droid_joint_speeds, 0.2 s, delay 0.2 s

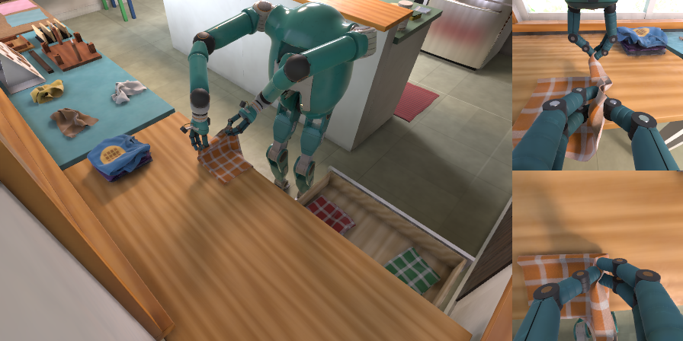R joints 86 37 -82 63 -97 73 -32, 602 -157 873, 15 -6 -99, -22 -98 2, 0, tips 0 -5 142, 12 7 144, -12 7 144. L joints 104 3 -122 102 -164 82 49, 451 -120 875, 88 -28 -39, -32 -95 -4, 0, tips 0 6 146, 12 -5 148, -12 -3 146. Torso joints 489. Base. Camera 1222 575 1761, -54 -39 -74, -58 82 0

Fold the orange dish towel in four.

[0.02, -0.18, -0.05, -0.12, -0.10, -0.03, 0.09, 1.00, 0.000, 0.000, 0.000, 0.000, 0.000, 0.000, 0.000, 0.000, 0.000, -0.04, 0.06, -0.06, 0.05, 0.02, 0.07, 0.43, 1.00, 0.000, 0.000, 0.000, 0.000, 0.000, 0.000, 0.000, 0.000, 0.000, 0.002, 0.000, 0.000, 0.00]
